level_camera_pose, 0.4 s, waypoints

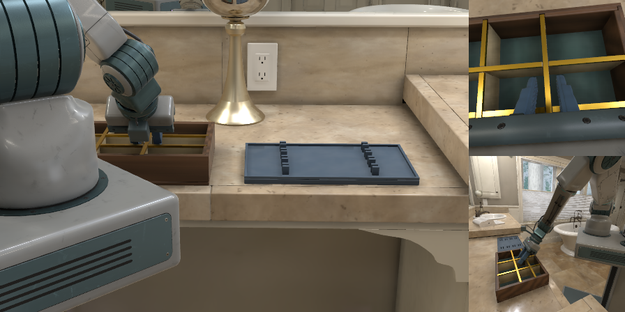R -157 416 1226, 2 77 64, 100 0 -3, 26. Base. Camera 463, 0 34 94, 100 0 0
R461604557502577564600500497026 B500500500

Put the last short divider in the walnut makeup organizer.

R461598557503576564600500496026
